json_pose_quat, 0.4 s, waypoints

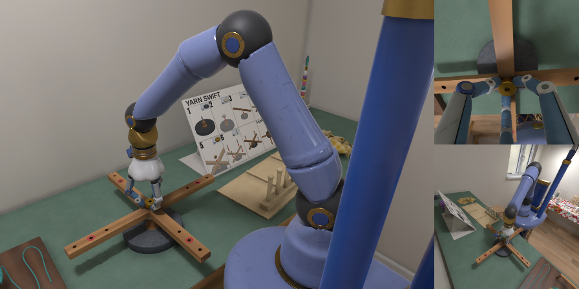R 469 164 927, 0 2 -100, -53 -85 -1, 25, tips 0 -20 145, 18 10 145, -19 10 145. Base. Camera -169 472 1471, 67 -58 -47, -65 -76 1
{"arm": {"position": [0.469, 0.164, 0.927], "rotation": [0.007, -0.962, 0.273, 0.003], "gripper": 0.025, "thumb": [0.000, -0.020, 0.145], "index": [0.018, 0.010, 0.145], "middle": [-0.019, 0.010, 0.145]}, "base": [0.000, 0.000, 0.000]}

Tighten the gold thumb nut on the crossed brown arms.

{"arm": {"position": [0.469, 0.164, 0.929], "rotation": [0.007, -0.967, 0.255, 0.003], "gripper": 0.026, "thumb": [0.000, -0.021, 0.145], "index": [0.019, 0.010, 0.146], "middle": [-0.020, 0.010, 0.146]}}
